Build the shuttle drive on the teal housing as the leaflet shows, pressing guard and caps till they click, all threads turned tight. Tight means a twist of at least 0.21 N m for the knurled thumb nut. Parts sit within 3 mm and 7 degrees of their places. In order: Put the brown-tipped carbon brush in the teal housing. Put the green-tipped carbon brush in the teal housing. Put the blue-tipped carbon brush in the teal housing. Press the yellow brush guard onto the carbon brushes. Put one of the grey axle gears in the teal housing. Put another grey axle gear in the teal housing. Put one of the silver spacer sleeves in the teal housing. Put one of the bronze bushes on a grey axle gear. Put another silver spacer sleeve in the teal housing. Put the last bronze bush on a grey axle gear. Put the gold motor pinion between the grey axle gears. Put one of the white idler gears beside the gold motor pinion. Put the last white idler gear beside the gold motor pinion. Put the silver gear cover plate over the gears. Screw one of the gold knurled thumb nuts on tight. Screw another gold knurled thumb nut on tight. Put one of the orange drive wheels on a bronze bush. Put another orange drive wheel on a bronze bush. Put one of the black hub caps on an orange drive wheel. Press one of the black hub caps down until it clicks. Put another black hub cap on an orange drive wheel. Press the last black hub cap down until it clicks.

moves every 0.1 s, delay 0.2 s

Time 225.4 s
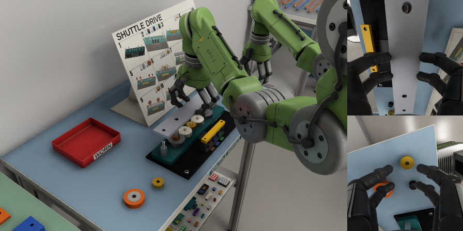C537 R574655506500600500565500424040t518472646i518528647m482528647r482472647e610605439 L518645445500600500417500555042t519529631i518471629m482472630r482529630e549599376

L501504497
L500507499
L500508499
L500505499
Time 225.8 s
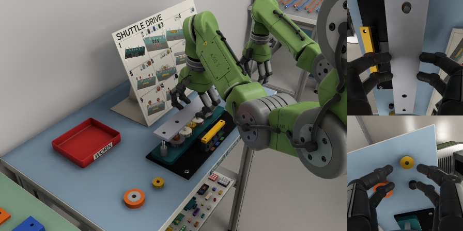C537 R574655506500600500565500424040t518472646i518528647m482528647r482472647e610605439 L519647444497600503417496556042t519529631i518471629m482472630r482529630e550601373

hold
hold
hold
hold
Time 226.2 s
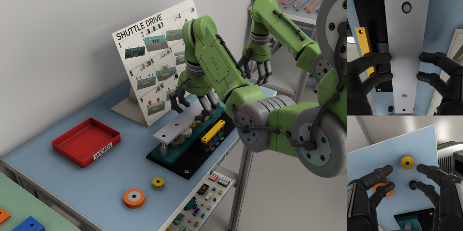C537 R574655506500600500565500424040t518472646i518528647m482528647r482472647e610605439 L518650444497600503417496556042t519529631i518471629m482472630r482529630e550602373

L501506499
L501513499
L501515498
L500513498
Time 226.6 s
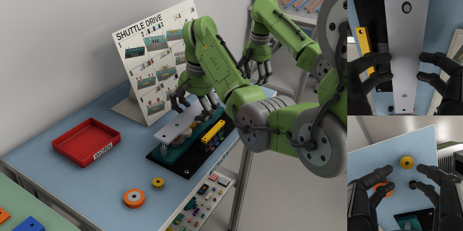C537 R574655506500600500565500424040t518472646i518528647m482528647r482472647e610605439 L519650444497600503417496556042t519529631i518471629m482472630r482529630e551602373

L500509498
L500505498
hold
hold
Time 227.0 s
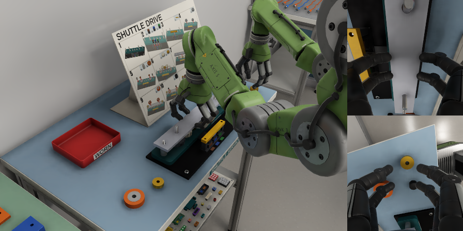C537 R574655506500600500565500424040t518472646i518528647m482528647r482472647e610605439 L519657444497600503417496556042t519529631i518471629m482471630r482529630e551604372

hold
R501503497 L501501499t499489495i500516494m500516494r500484494
R503508495 Lt500501500i500501500m500501500r500499500
R503515495 L501502499i500499500m500500501r500501500
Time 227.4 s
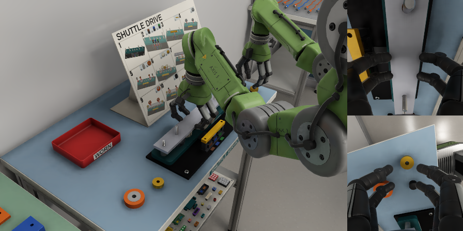C537 R574655506500600500565500424040t518472646i518528647m482528647r482472647e610605439 L519657444497600503417496556042t519529631i518471629m482471630r482529630e551604372

R501519498 Lt500501500i500499500m500499500r500501500
R500517499 Lt500501500i500499501m500499500r500501500
R500510499t500502500i500497500m500497500r500503500 L500499498t500502501i500498502m500498501r500501501
R500504499t500504500i500495500m500495500r500505500 L500492498t500506505i500494507m500494506r500505506
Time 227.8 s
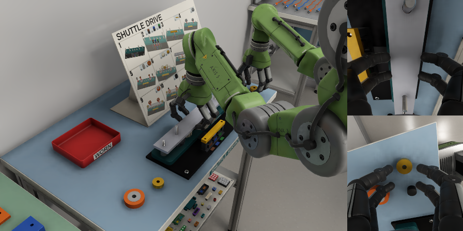C537 R575662505500600500565500424040t518472646i518528647m482528647r482472647e611607438 L519657444497600503417496556046t519531631i518469630m482470630r482531630e551604372

Ri500495500m500495500r500505500 L500483497500498500500t500505505m500494507r500506507
Rt500504500i500495500m500495500r500505500 L499474494500487500500t500502503i500497503m500497504r500503504
Rt500504500i500495500m500495500r500505500 L497470489500474500500
Rt500504500i500495500m500495500r500505500 L494472484500459500500
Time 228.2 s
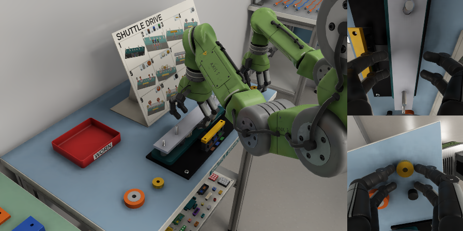C537 R575664505500600500565500424032t518476646i518524647m482523647r482476647e611608437 L519653444497600503416496554057t519537636i518464636m482463636r482537636e551604372

Rt500504501i500495500m500495500r500505500 L493479479500449499500
Rt500499500i500500499m500495500r500505500 L492485478500444499500
Ri500500499m500495500r500505500 L492489477499443499500
Rm500495500r500505500 L492492478499443499500t499500500
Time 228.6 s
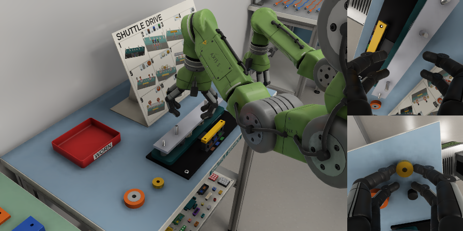C537 R575664505500600500565500424026t518479647i518521647m482518647r482482647e611608437 L516643437496600502400496497056t519536636i518464636m482464636r482537636e551599369

Rm500495500r500505500 L492494478500443499500
Rm500495500r500505500 L492494478500443499500
Rm500495500r500505500 L493495477500442499500e501491488
Rm500495500r500505500 L493496477500443499500
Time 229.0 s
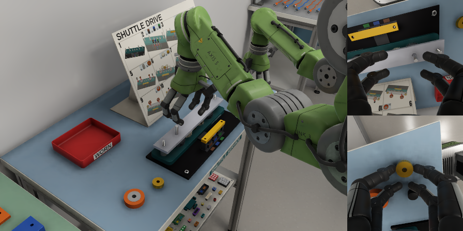C537 R575664505500600500565500424028t518477646i518522647m482512647r482488647e611608437 L513640429497600499433497426056t518536636i518464636m482464636r482537636e551593364

Rm500495500r500505500 L492497477500443500500
Rt500501500i500498500m500498499r500502499 L492498478500443500500e502497488
Rt500506499i500492498m500493497r500507497 L492498478501443500500
Rt500510497i500485495m500487493r500513493 L492499478501443500500
